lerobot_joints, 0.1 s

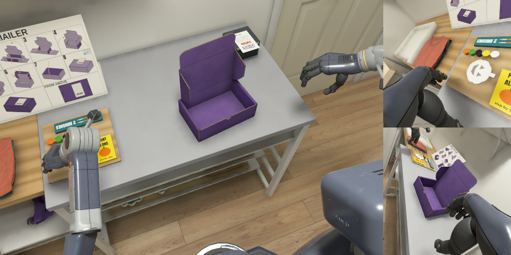R joints 69 75 -53 92 104 -83 -32, 485 -273 1017, 16 21 -97, 58 77 26, 58, tips 15 10 124, 21 83 125, 4 83 125, -12 84 122, -27 86 109. L joints 62 76 -69 80 38 -91 62, 551 483 902, 0 0 -100, -56 -83 0, 96, tips 15 12 123, 21 -104 125, 4 -106 125, -13 -107 121, -28 -105 102. Torso joints 477. Base. Camera 36 271 1715, 53 -17 -83, -34 -94 -2
{"right_j1.pos": 68.9, "right_j2.pos": 74.9, "right_j3.pos": -53.1, "right_j4.pos": 92.2, "right_j5.pos": 103.8, "right_j6.pos": -83.0, "right_j7.pos": -32.1, "right_grip.pos": 60, "right_thumb_x.pos": 15.0, "right_thumb_y.pos": 10.4, "right_thumb_z.pos": 124.0, "right_index_x.pos": 21.1, "right_index_y.pos": 83.3, "right_index_z.pos": 125.1, "right_middle_x.pos": 4.2, "right_middle_y.pos": 83.3, "right_middle_z.pos": 124.8, "right_ring_x.pos": -12.4, "right_ring_y.pos": 84.2, "right_ring_z.pos": 121.7, "right_little_x.pos": -27.3, "right_little_y.pos": 85.5, "right_little_z.pos": 109.0, "left_j1.pos": 62.3, "left_j2.pos": 75.7, "left_j3.pos": -69.2, "left_j4.pos": 79.6, "left_j5.pos": 37.6, "left_j6.pos": -91.0, "left_j7.pos": 62.3, "left_grip.pos": 100, "left_thumb_x.pos": 15.1, "left_thumb_y.pos": 12.2, "left_thumb_z.pos": 123.0, "left_index_x.pos": 21.2, "left_index_y.pos": -103.7, "left_index_z.pos": 124.9, "left_middle_x.pos": 3.8, "left_middle_y.pos": -106.2, "left_middle_z.pos": 125.4, "left_ring_x.pos": -12.9, "left_ring_y.pos": -107.4, "left_ring_z.pos": 121.5, "left_little_x.pos": -27.9, "left_little_y.pos": -104.6, "left_little_z.pos": 102.0, "t1.pos": 476.8, "forward.pos": 0.0, "left.pos": 0.0, "turn_left.pos": 0.0}

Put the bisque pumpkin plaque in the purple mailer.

{"right_j1.pos": 68.3, "right_j2.pos": 74.9, "right_j3.pos": -53.4, "right_j4.pos": 91.3, "right_j5.pos": 103.6, "right_j6.pos": -82.8, "right_j7.pos": -32.4, "right_grip.pos": 60, "right_thumb_x.pos": 15.0, "right_thumb_y.pos": 10.4, "right_thumb_z.pos": 123.9, "right_index_x.pos": 20.8, "right_index_y.pos": 82.6, "right_index_z.pos": 125.1, "right_middle_x.pos": 4.2, "right_middle_y.pos": 83.2, "right_middle_z.pos": 124.8, "right_ring_x.pos": -12.3, "right_ring_y.pos": 84.2, "right_ring_z.pos": 121.8, "right_little_x.pos": -27.4, "right_little_y.pos": 85.5, "right_little_z.pos": 109.0, "left_j1.pos": 61.6, "left_j2.pos": 75.8, "left_j3.pos": -69.3, "left_j4.pos": 78.5, "left_j5.pos": 37.5, "left_j6.pos": -90.6, "left_j7.pos": 62.2, "left_grip.pos": 100, "left_thumb_x.pos": 15.1, "left_thumb_y.pos": 12.4, "left_thumb_z.pos": 123.4, "left_index_x.pos": 21.1, "left_index_y.pos": -105.0, "left_index_z.pos": 124.5, "left_middle_x.pos": 3.9, "left_middle_y.pos": -106.4, "left_middle_z.pos": 125.3, "left_ring_x.pos": -12.9, "left_ring_y.pos": -107.3, "left_ring_z.pos": 121.5, "left_little_x.pos": -27.9, "left_little_y.pos": -104.9, "left_little_z.pos": 102.1, "t1.pos": 476.9, "forward.pos": 19.1, "left.pos": 0.1, "turn_left.pos": 0.0}
